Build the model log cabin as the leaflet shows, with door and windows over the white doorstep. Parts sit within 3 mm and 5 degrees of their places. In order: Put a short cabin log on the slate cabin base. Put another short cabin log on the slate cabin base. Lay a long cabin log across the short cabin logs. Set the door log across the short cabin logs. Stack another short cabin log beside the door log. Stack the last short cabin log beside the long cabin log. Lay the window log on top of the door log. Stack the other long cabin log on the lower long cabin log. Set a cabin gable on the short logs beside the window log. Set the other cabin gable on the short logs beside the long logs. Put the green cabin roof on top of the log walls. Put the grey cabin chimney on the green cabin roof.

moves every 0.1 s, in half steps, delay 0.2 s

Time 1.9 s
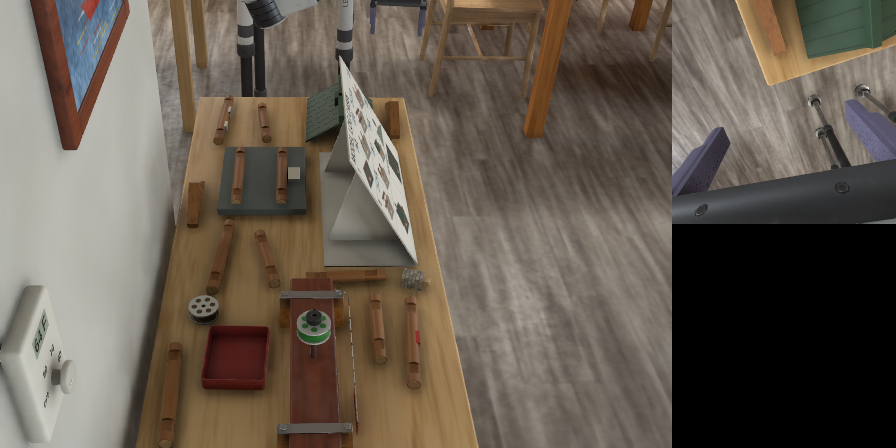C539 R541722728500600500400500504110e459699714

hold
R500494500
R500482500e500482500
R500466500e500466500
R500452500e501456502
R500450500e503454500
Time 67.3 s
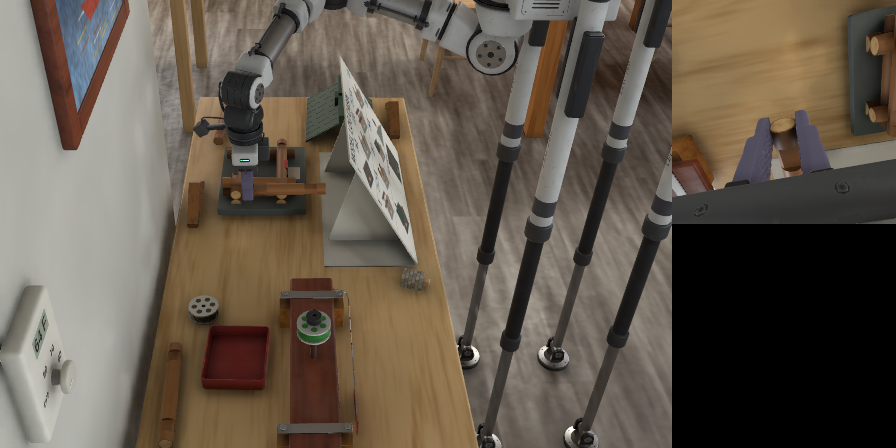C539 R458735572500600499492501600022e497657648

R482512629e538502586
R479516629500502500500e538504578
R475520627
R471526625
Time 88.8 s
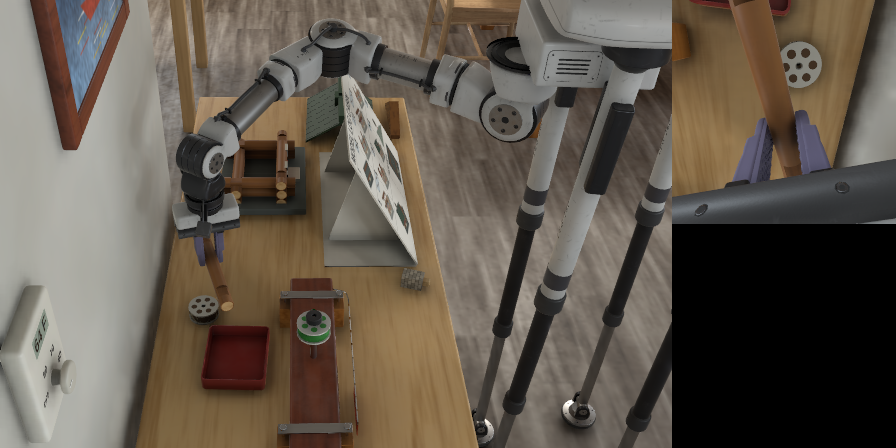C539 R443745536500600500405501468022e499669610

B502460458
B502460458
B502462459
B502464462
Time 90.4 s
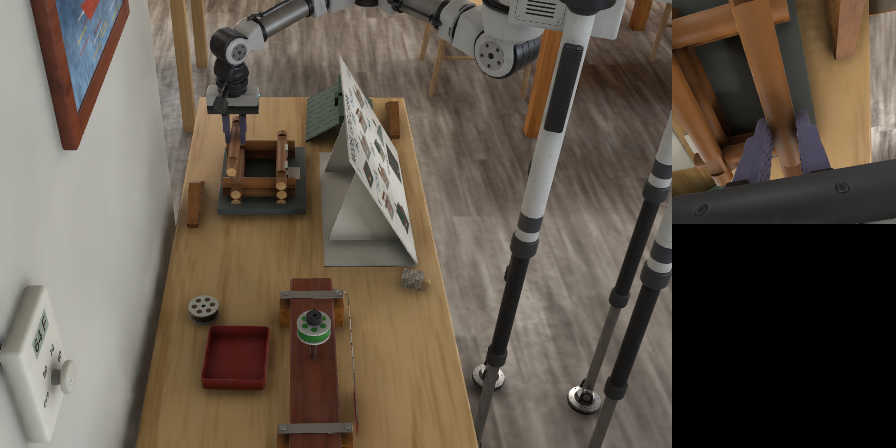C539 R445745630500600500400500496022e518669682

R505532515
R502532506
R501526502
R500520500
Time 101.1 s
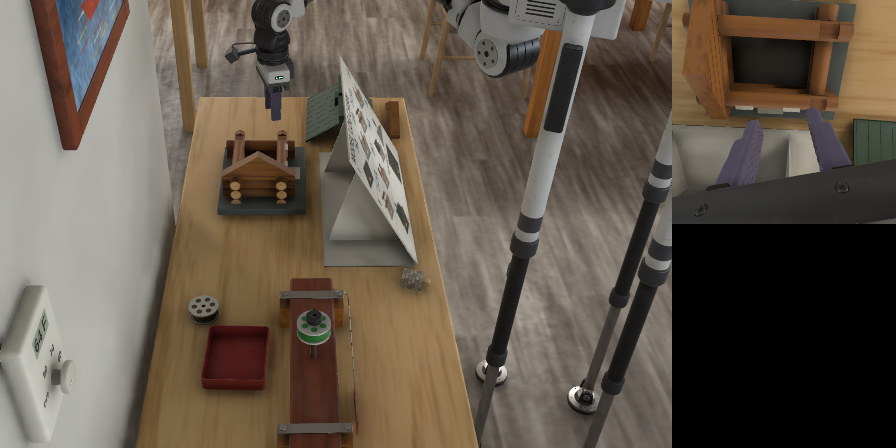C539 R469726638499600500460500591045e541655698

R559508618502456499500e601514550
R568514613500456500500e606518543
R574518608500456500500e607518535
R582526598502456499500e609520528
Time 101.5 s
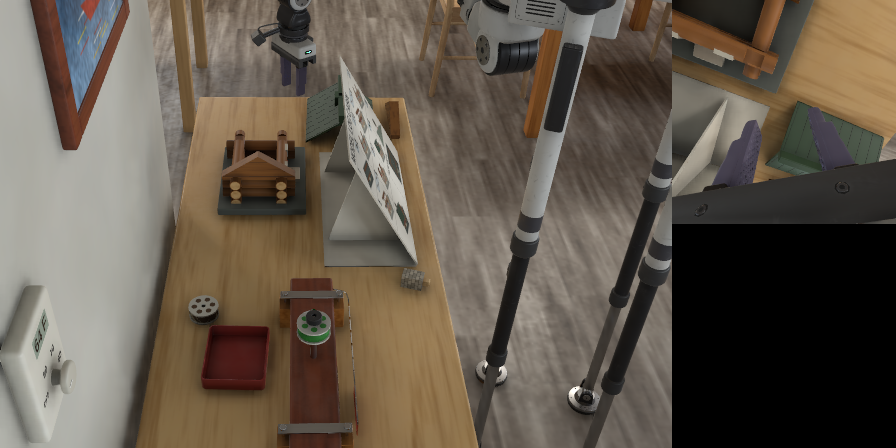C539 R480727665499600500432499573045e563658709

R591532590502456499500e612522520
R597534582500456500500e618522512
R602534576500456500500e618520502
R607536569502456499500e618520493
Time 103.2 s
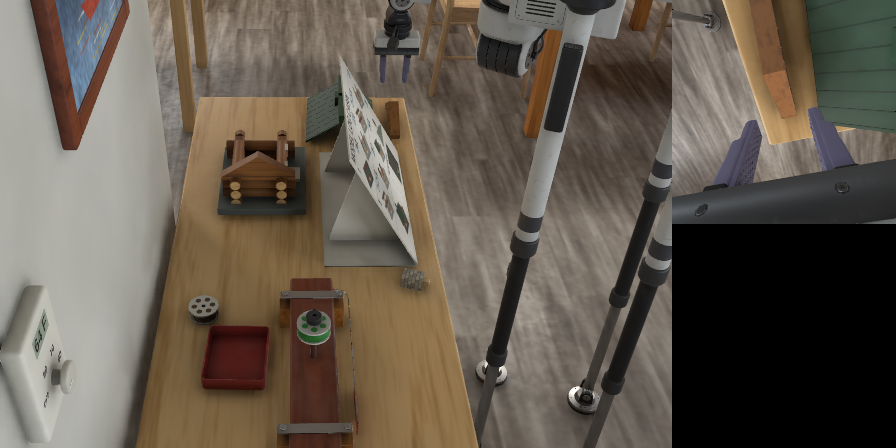C539 R539745707500600500400500495045e628668706

R504540452
R504558459
R502554477e487526506
R499542493499498498460e492516507
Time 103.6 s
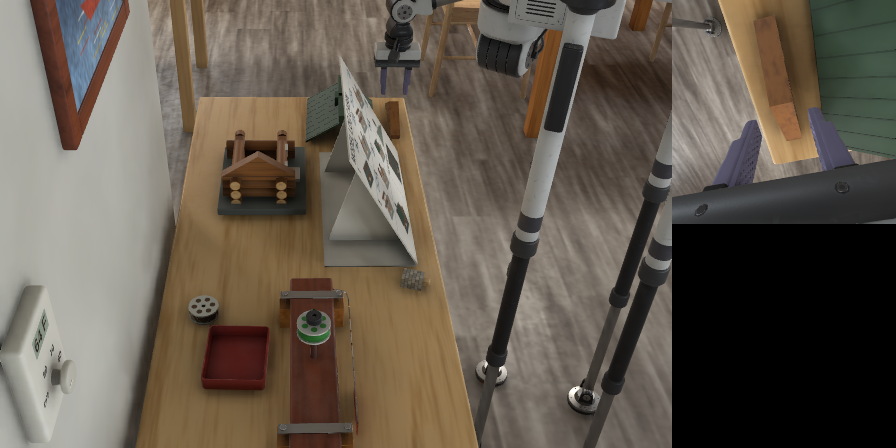C539 R539753698500600500400500495045e627673707

R500524500499500498460
R500510500500500500460
R500504500500500500460
R500502500500500500473
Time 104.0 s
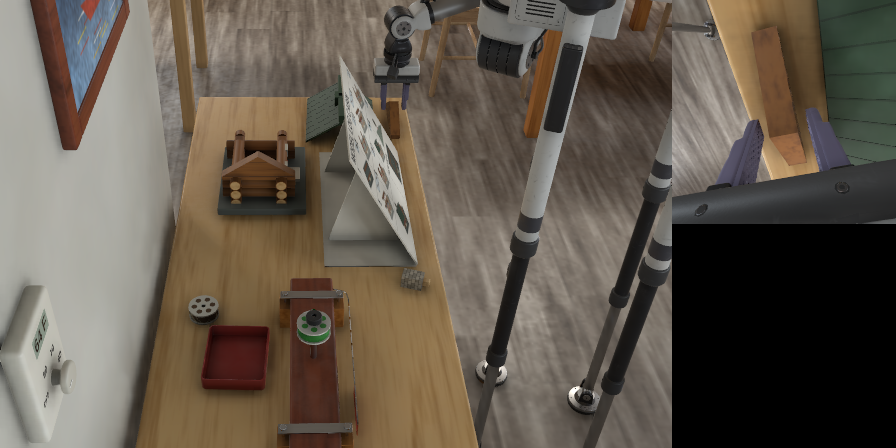C539 R539759697501600500400501495027e626675707

hold
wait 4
R500478500
R496454498500502500500
R477432488500512500500
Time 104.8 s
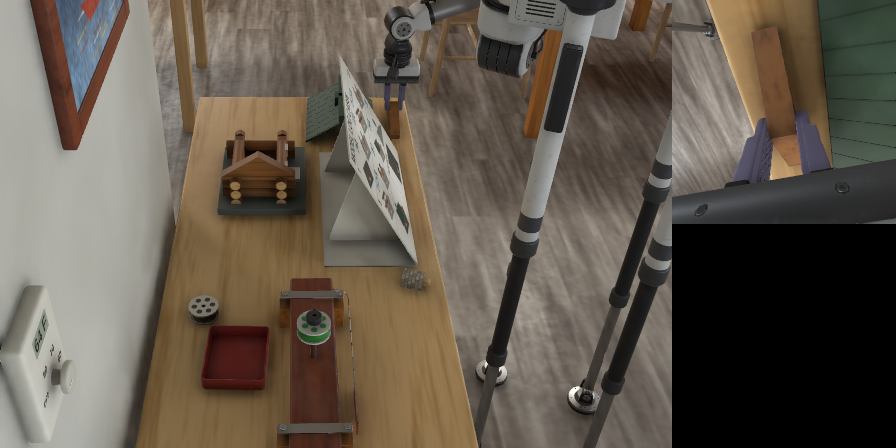C539 R539759697501600500400501495022e626674707

R452418481498526501500e461462513
R428414472500536500500e432456522
R415420465500544500500e409458523
R406426462500548500500e399462521
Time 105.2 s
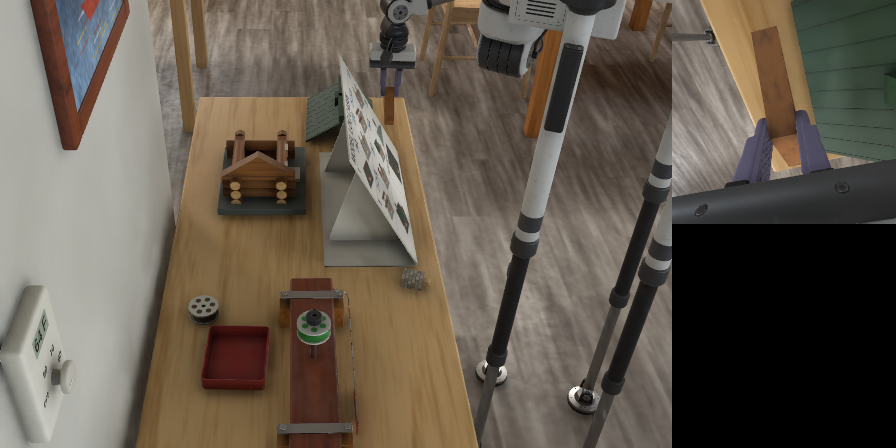C539 R532743694500600500400500508022e618666710

R402430460498550501500e395462514
R401436456498552501500e390460505
R400442451500554500500e387460497
R396454444500556500500e386464490
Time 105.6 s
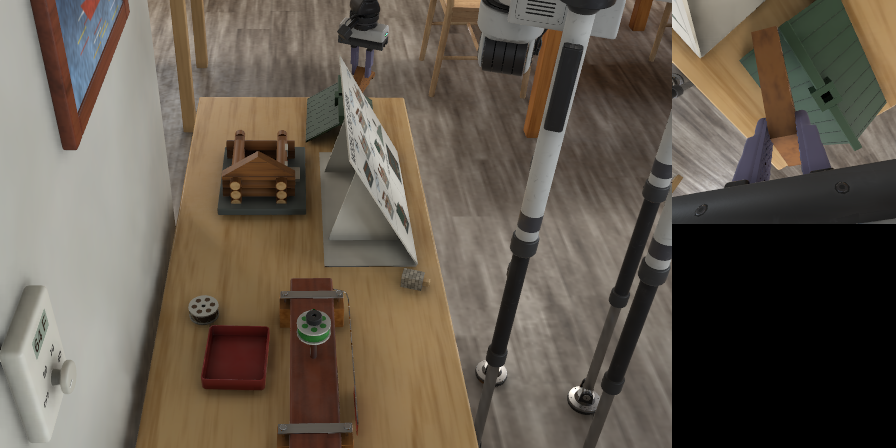C539 R511727685500600500410500544022e595657713

R398468437500556500500e384468481
R403490428500556500500e386478475
R407510419498556501500e386490469
R413528417500556503500e391502465
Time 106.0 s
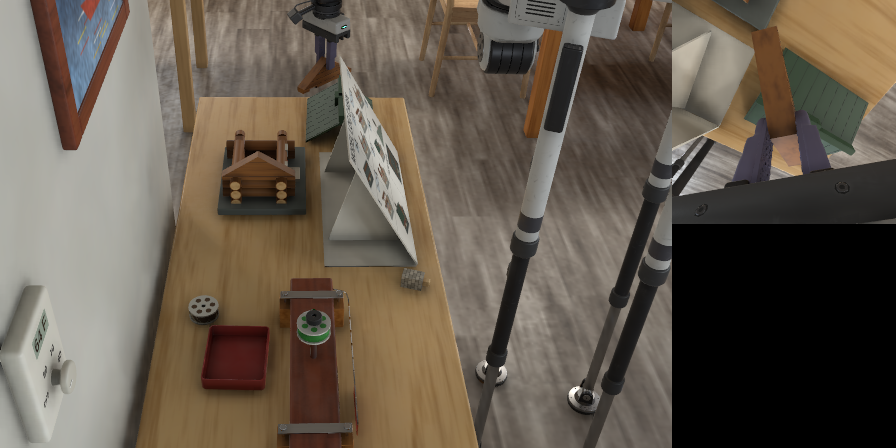C539 R490719672501600500436501577022e569651709

R418540417501554502500e394508460
R422546422500550500500e398516456
R426544432498546501500e411520455
R441536450500536503500
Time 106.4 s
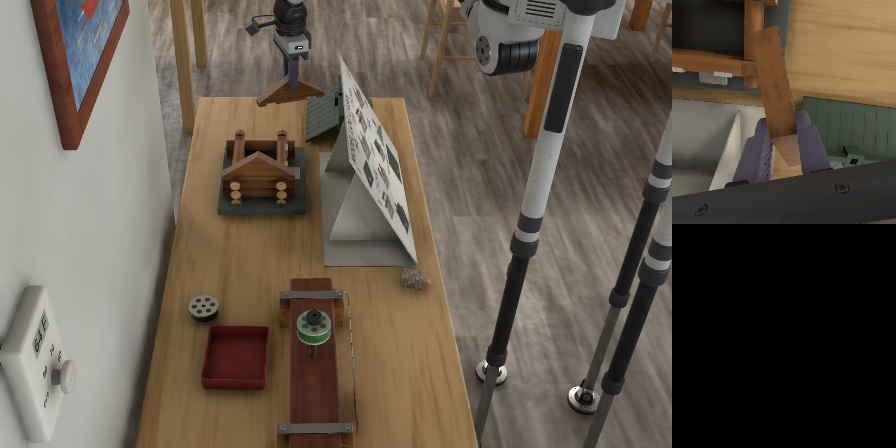C539 R471725654500600500472500596022e545652700

R460524469501524502500
R481512487500512500500
R495504497
hold
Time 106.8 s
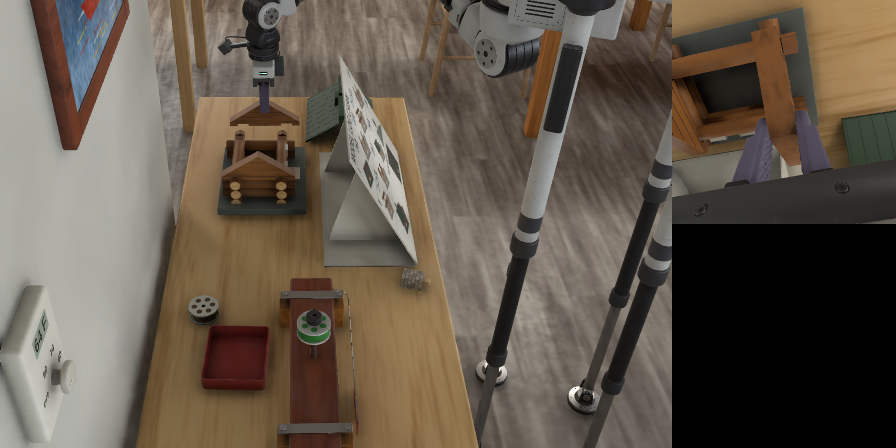C539 R460732644500600500495500600022e534655693

R501500502
hold
hold
R496518501500498500500
R491534502
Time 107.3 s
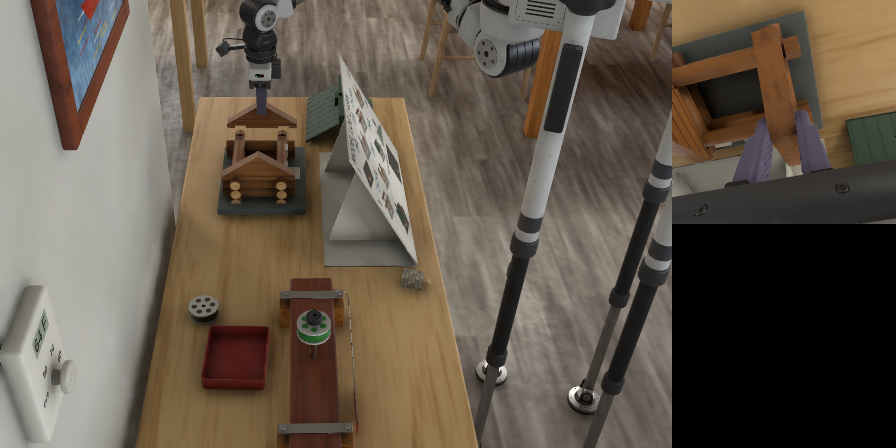C539 R459732644500600500496500600022e534656694

R491534502
R496524501
R500518500e496502498
R502518499
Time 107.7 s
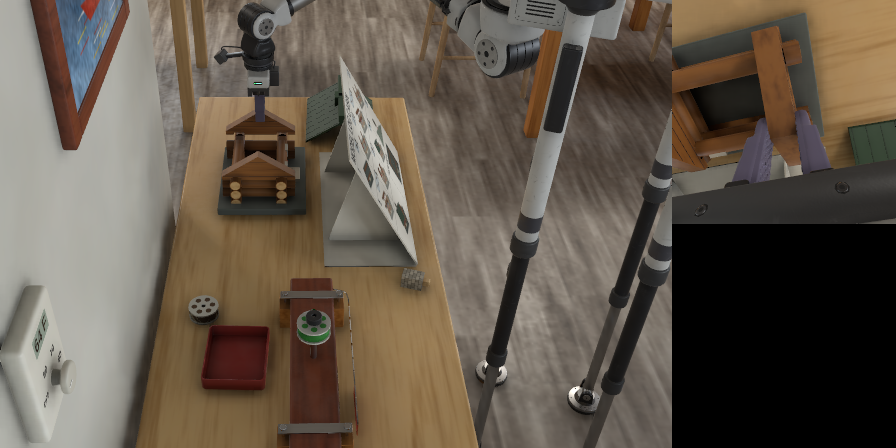C539 R458738644500600500495500600022e532660694

R500516500
R500516500500500500520
hold
hold
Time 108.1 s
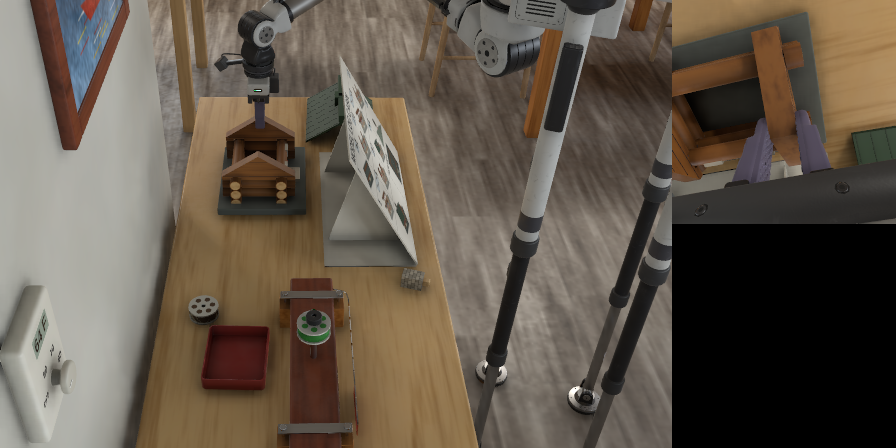C539 R458742644500600500495500600022e532660693

hold
hold
hold
hold
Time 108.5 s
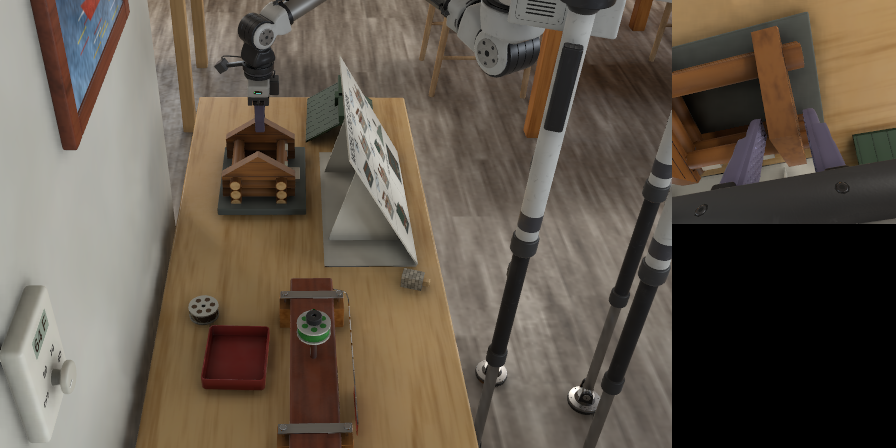C539 R458743644500600500495500600042e532661693

hold
R500478500
R501456502500498500500
R513442512501488502500
R529444528500478500500e540466519
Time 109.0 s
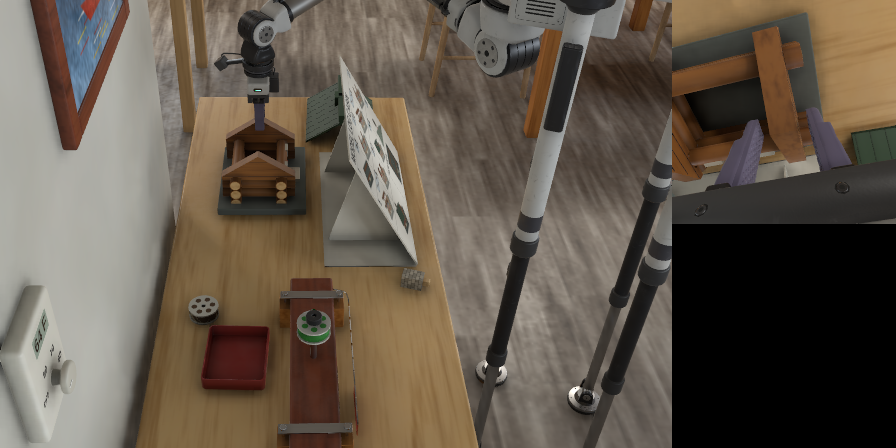C539 R458738644500600500494500600042e533659694

R549456548500462500500e560472533
R565472563500448500511e579486546
R574488574500442500500e590498549
R575498575500440500500e590504544
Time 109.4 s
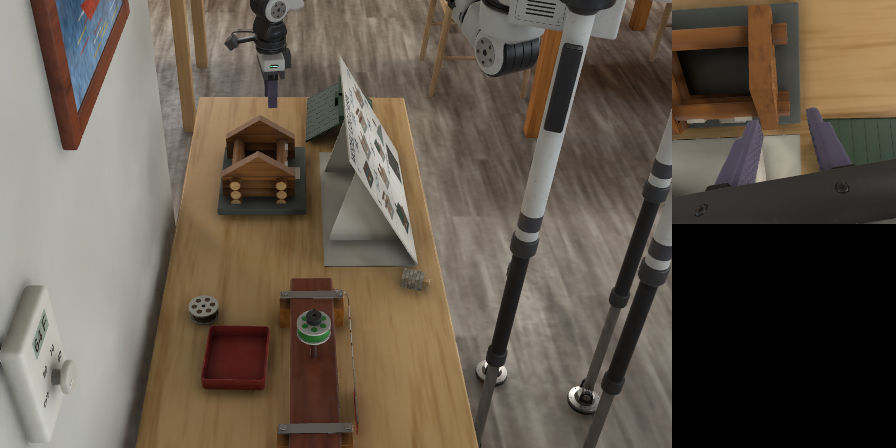C539 R468728654499600500468500595042e545654701

R572504575502440499500e589512539
R568504579502440499500e588512532
R562508584500438497500e583514526
R556510586499438498500e582518522
